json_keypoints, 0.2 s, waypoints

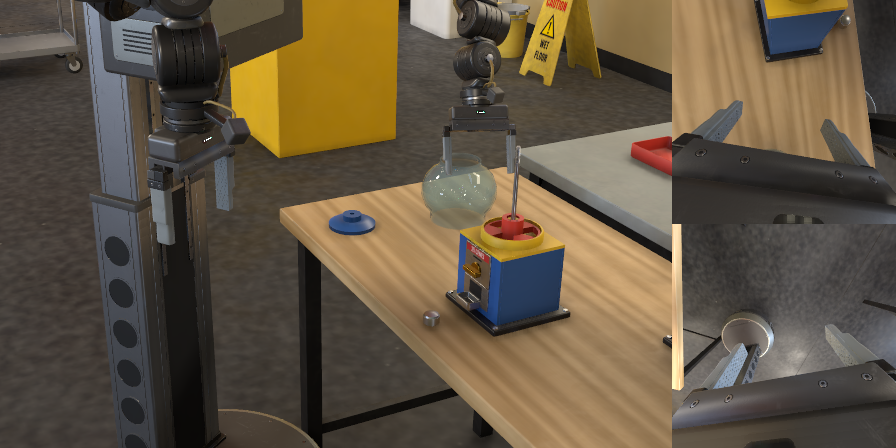R 384 -488 387, 0 0 -100, 0 -100 0, 110. L 428 343 181, 23 -34 -91, -84 -54 -1, 110. Camera 1130 -1421 909, -46 79 -41, 86 50 0
{"right": {"points": [384.1, -488.1, 507.3, 384.1, -423.1, 387.3, 384.0, -553.1, 387.3]}, "left": {"points": [400.7, 384.5, 290.3, 373.2, 308.3, 180.5, 482.5, 378.7, 181.2]}}

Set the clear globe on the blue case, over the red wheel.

{"right": {"points": [384.2, -488.1, 507.4, 384.5, -423.1, 387.4, 383.9, -553.1, 387.4]}, "left": {"points": [369.6, 427.8, 289.1, 326.1, 372.8, 172.0, 439.2, 436.7, 172.1]}}
